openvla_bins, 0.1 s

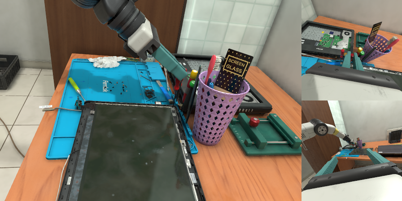R -547 -33 90, 82 -15 55, 55 50 -67, 110. L 67 -67 545, 70 58 43, 6 54 -84, 11. Camera 343, 12 -83 -54

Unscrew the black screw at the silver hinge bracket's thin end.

128 128 128 128 128 128 255 128 128 128 130 116 120 0
